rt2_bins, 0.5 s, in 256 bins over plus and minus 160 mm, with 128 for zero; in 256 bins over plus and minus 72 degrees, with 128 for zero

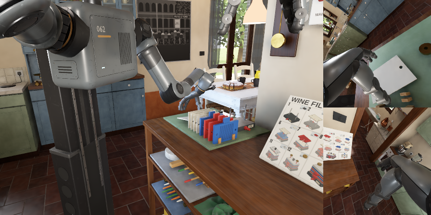R 554 -146 521, 0 0 -100, 100 0 0, 96, tips 17 -13 122, 29 106 123, 6 107 125, -18 107 121. L 194 619 84, -2 -20 -98, 95 -32 5, 96, tips 17 17 119, 30 -110 121, 6 -112 122, -18 -111 119. Base. Camera 569 -582 499, -42 86 -30, 90 43 -3

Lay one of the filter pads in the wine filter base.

0 128 128 128 128 128 128 0 128 128 128 128 128 128 128 128 128 128 128 128 128 127 124 128 128 128 0 128 128 128 128 128 128 128 128 128 128 128 128 128 128 128
